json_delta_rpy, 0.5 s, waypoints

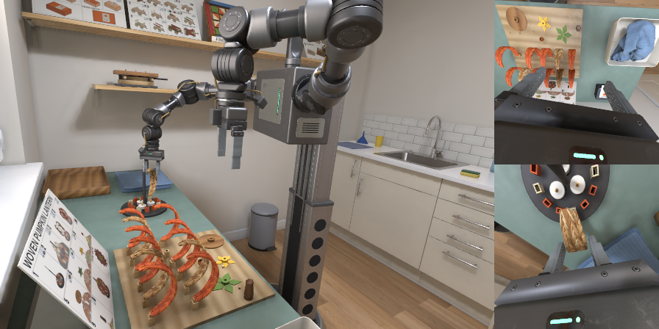R 577 -403 155, 1 -1 -100, 93 -38 1, 45. L 429 430 441, 0 0 -100, 0 100 0, 110. Base. Camera 619 1059 598, -35 -90 -25, -94 34 7

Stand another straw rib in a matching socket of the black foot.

{"right": {"position": {"x": -0.1, "y": 1.1, "z": 32.8}, "rotation": {"roll": 0.2, "pitch": 0.1, "yaw": 0.5}, "grip": 0.37}, "left": {"position": {"x": 0.2, "y": -0.6, "z": 0.4}}, "base": {"forward": 0.0, "left": 0.0, "turn_left": -0.1}}
